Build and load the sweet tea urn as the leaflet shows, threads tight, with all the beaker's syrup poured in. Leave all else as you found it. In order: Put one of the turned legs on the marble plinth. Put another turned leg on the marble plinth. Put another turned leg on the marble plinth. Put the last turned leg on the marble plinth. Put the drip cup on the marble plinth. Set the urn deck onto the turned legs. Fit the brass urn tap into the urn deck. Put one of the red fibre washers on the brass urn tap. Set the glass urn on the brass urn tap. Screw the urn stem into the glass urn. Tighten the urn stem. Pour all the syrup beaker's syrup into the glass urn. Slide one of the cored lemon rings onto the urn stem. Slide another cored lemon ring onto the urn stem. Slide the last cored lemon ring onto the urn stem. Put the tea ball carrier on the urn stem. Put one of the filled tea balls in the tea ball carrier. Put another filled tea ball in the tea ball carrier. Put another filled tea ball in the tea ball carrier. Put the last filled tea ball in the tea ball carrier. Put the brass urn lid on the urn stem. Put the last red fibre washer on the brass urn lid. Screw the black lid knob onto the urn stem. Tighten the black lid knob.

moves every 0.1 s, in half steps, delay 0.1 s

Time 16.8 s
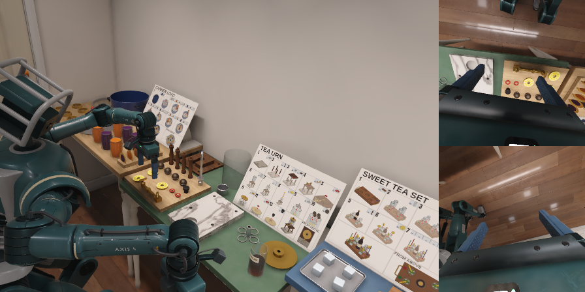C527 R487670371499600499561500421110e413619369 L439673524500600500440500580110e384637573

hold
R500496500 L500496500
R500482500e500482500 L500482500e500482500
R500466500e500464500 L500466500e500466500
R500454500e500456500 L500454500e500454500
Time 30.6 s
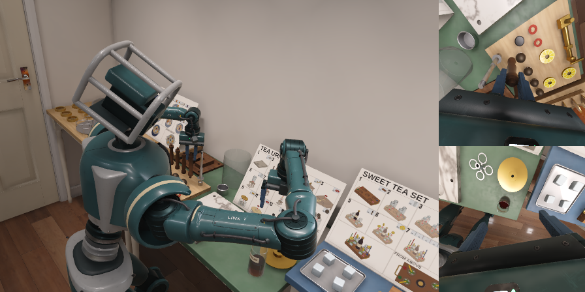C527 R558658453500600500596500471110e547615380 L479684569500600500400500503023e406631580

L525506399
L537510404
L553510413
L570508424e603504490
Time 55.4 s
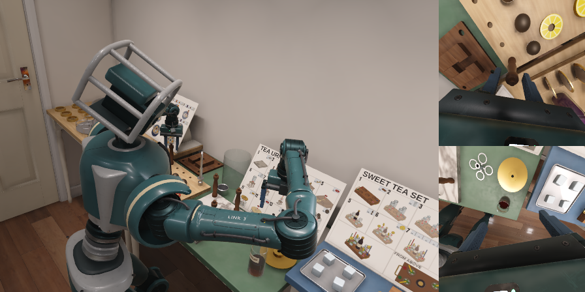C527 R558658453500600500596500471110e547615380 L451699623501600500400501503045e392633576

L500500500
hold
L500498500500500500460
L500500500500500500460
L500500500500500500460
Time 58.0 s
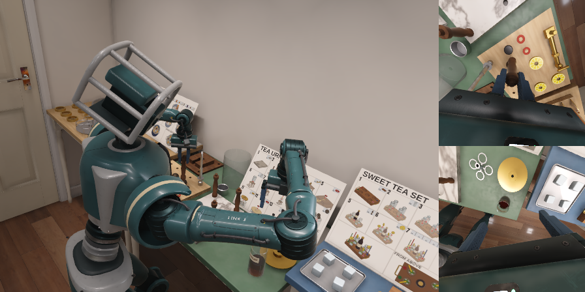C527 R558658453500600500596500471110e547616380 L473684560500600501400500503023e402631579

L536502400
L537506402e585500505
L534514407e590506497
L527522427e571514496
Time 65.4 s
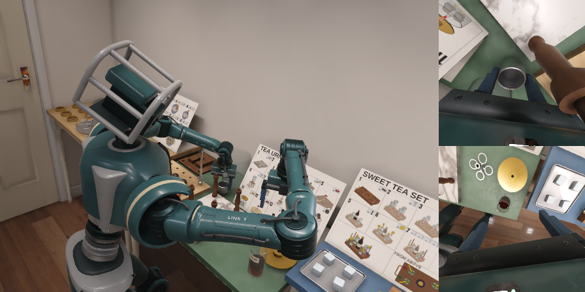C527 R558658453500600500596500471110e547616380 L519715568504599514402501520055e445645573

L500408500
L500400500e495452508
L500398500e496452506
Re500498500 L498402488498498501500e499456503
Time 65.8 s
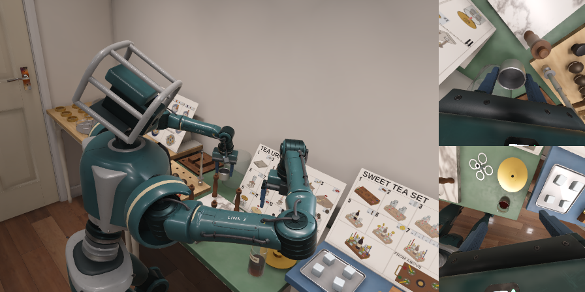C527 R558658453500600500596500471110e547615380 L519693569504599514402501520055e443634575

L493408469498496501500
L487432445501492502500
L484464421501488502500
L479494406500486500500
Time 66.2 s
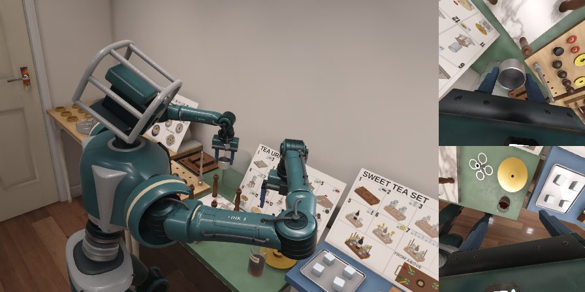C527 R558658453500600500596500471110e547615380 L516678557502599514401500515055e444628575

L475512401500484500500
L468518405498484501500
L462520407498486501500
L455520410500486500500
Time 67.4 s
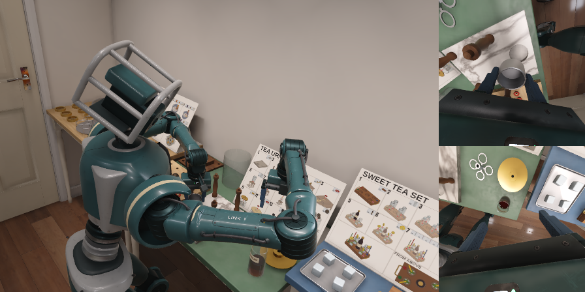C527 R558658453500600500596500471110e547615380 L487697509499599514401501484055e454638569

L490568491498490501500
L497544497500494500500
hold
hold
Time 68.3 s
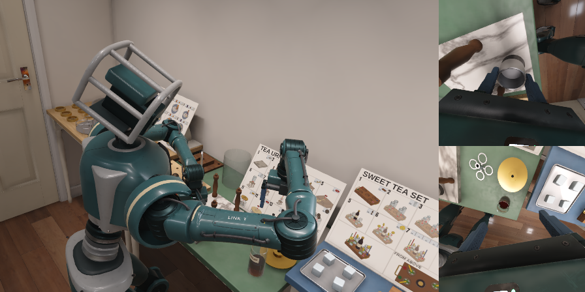C527 R558658453500600500596500471110e547615380 L485711507498599513403501477055e455648567

L498522501
L498522501
L500520500
L499516498
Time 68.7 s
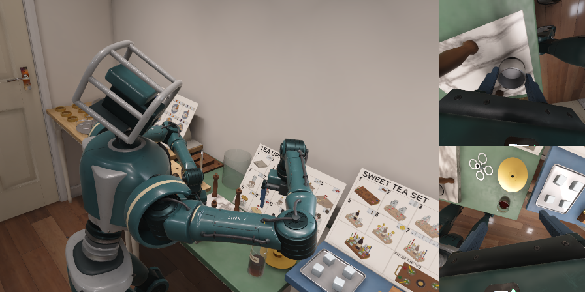C527 R558658453500600500596500471110e547615380 L485715507497599513403501477055e454649567

L499514498
L500512500
hold
hold
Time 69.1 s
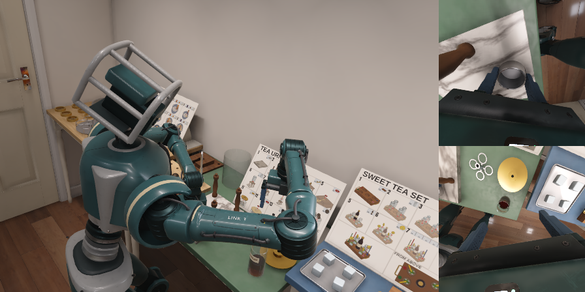C527 R558658453500600500596500471110e547615380 L485718506497599513403501477055e454651566

L500502500498500501540
L500502500498500501540
L500500500500500500540
L500500500500500500540
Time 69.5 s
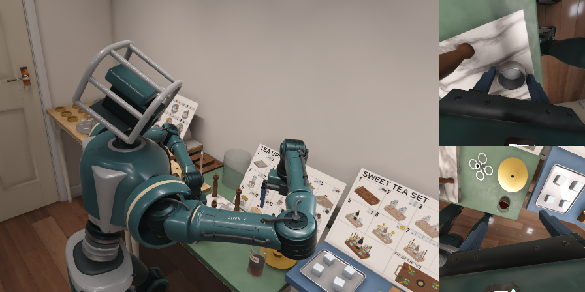C527 R558658453500600500596500471110e547615380 L485718507497599513403500477074e454651566

hold
hold
hold
hold
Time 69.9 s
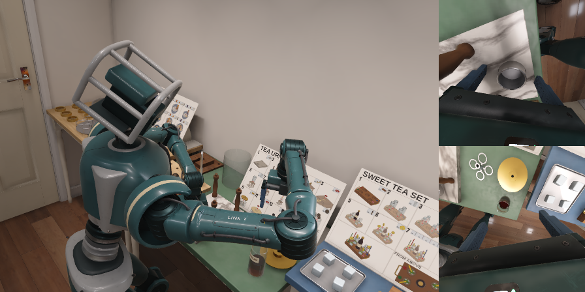C527 R558658453500600500596500471110e547615380 L485718507497599513403500477110e454651566

L500496500
L500474500
L499454504499498498500
L492450526499488498500
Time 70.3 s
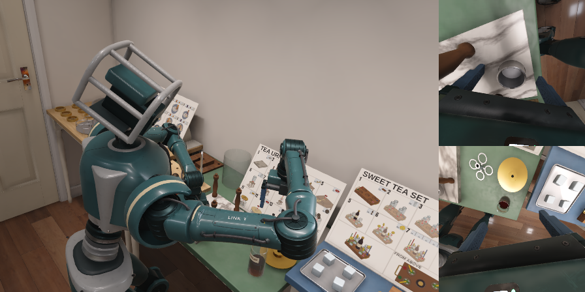C527 R558658453500600500596500471110e547615380 L485716506497599513403500477110e454650566

L485458552496478499500
L480472569493470498500
L477484578493464498500
L476492581495462498500
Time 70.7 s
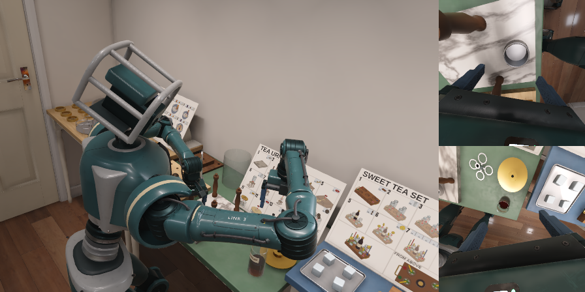C527 R558658453500600500596500471110e547615380 L481707518497600508408501460110e437643576

L477496583495462498500
L477498583494462496500
L477498583494462496500
L478496585494462496500
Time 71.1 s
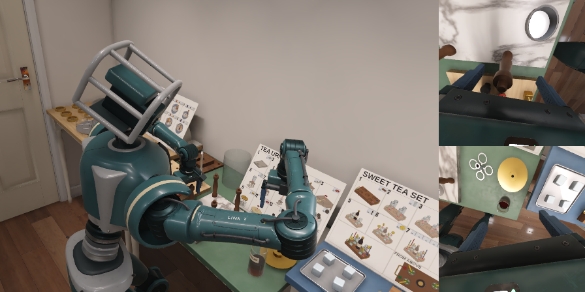C527 R558658453500600500596500471110e547615380 L476706536498600503423500436110e415640579

L479496584494462496500
L484496585496462495500
L488498585498462494500
L493498587498462494500
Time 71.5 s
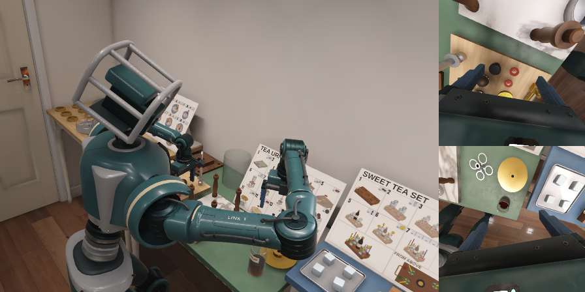C527 R558658453500600500596500471110e547615380 L472705554501600499444500417110e400636578

L497498586497462492500
L502496587497462492500
L506496587498462494500
L510496588498462494500
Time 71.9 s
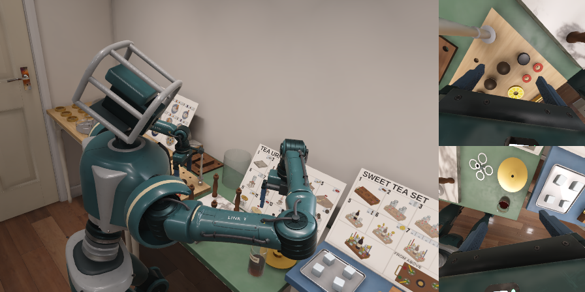C527 R558658453500600500596500471110e547615380 L472705571506600498467500406110e395635577

L515498588499460492500
L519496589501460491500e512496504
L522496585502462493500e524496506
L529496585502462493500
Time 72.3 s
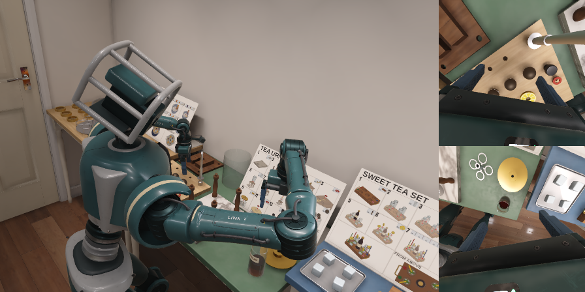C527 R558658453500600500596500471110e547616380 L474704590512599499496499400110e395634577

L529498585502462493500
L531498585502462493500
L531496585504462492500
L531498585504462492500
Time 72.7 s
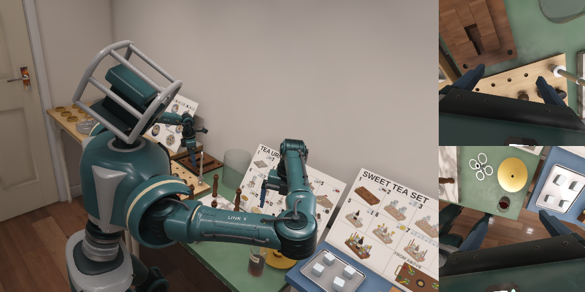C527 R558658453500600500596500471110e547615380 L482703610517598504527499404110e405636579

L531504585504462494500
L530514583504462494500
L526526578506464494500
L519538559506466494500
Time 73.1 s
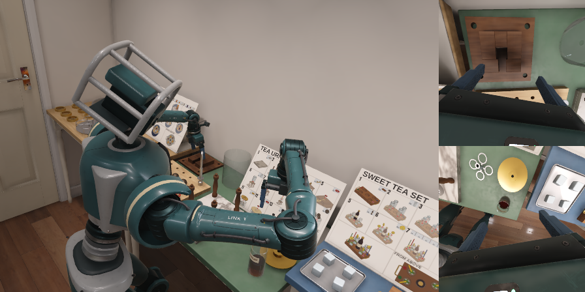C527 R558658453500600500596500471110e547615380 L487704626520598510550499414110e414638580

L513544536505472496500
L505530515504484499500
L501512504
hold
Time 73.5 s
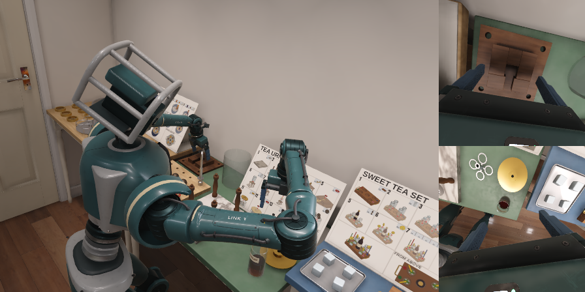C527 R558658453500600500596500471110e547615380 L490712635520597516567499425110e423642579

hold
L502522499
L503544501
L503548501
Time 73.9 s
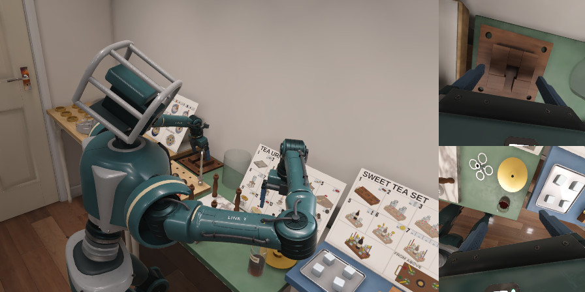C527 R558658453500600500596500471110e547615380 L490713635520596517567499425110e423643579

L502536499502500499500
L501520497
hold
hold
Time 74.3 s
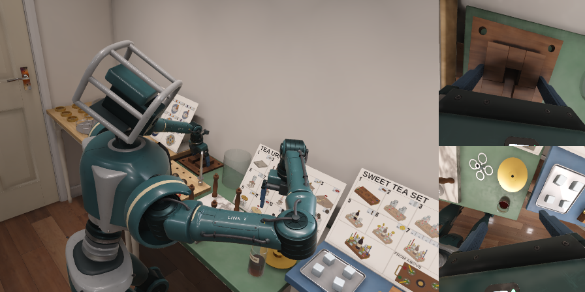C527 R558658453500600500596500471110e547615380 L490721635520596518566500425110e426646577

hold
L501498502500500500460
L501500502500500500460
L500500500500502500460
L499500498500502500490
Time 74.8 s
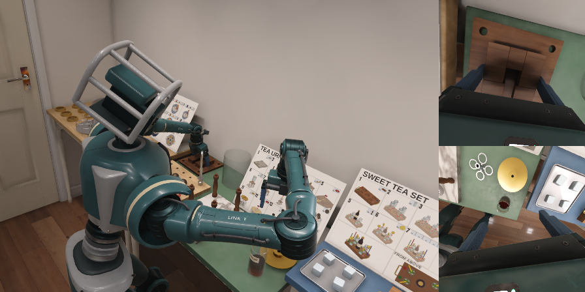C527 R558658453500600500596500471110e547615380 L490721635520596518566500425104e426646577

L500492500500500500490
L500478500500500500490
L500458500
L500440500
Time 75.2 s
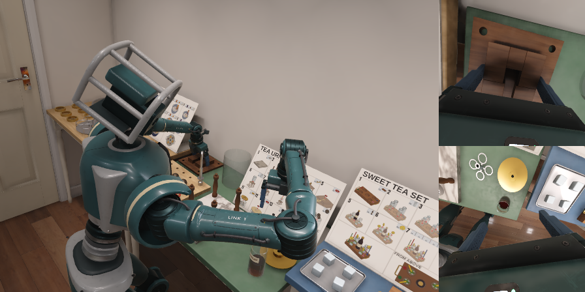C527 R558658453500600500596500471110e547615380 L490719635520596517566500425103e424644578

L501420497
L501402496
L502394493e479454507
L502392489e483454506
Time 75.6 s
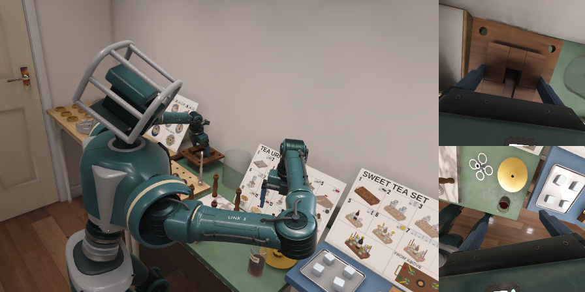C527 R558658453500600500596500471110e547615380 L490701635520596518566500425103e419636580

L505392483
L504396477
L506400468500498500500
L509404454
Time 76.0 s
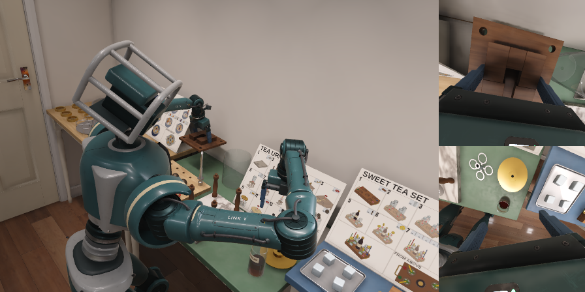C527 R558658453500600500596500471110e547616380 L491681631520596518566500425103e417630580

L512416438
L514436422
L516460409
L519482400
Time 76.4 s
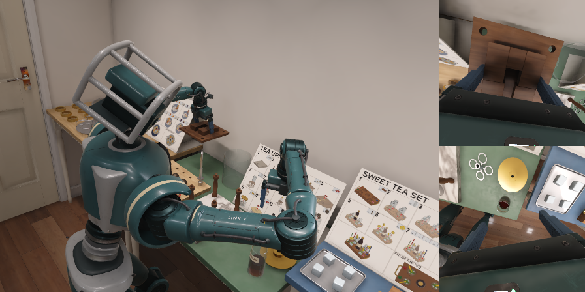C527 R558658453500600500596500471110e547616380 L493663616520596518567500425103e413625580

L519494395497498499500
L519498393e502492499
L521500393
L521500393
